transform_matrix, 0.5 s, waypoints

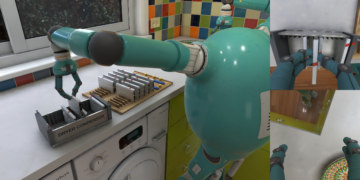R 312 -348 201, 1 1 -100, 84 54 1, 126, tips 0 -75 146, 12 74 147, -12 74 147. L 276 602 134, -9 1 -100, 11 -99 -2, 5, tips 0 12 145, 12 -10 146, -12 -10 147. Base. Camera -514 767 525, 77 -46 -45, -52 -85 -3
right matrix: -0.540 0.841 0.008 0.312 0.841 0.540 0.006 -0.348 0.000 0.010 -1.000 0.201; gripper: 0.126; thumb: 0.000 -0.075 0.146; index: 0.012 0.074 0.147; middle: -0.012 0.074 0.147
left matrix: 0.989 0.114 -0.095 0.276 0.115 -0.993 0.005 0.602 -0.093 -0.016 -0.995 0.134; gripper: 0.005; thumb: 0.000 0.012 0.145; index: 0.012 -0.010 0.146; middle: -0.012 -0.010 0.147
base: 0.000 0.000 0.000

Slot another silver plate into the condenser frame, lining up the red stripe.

right matrix: -0.542 0.841 0.008 0.311 0.841 0.542 0.007 -0.348 0.001 0.010 -1.000 0.201
left matrix: 0.993 0.115 -0.021 0.270 0.115 -0.993 0.013 0.601 -0.020 -0.015 -1.000 0.124; gripper: 0.000; thumb: 0.000 -0.001 0.139; index: 0.012 -0.001 0.142; middle: -0.012 0.000 0.142
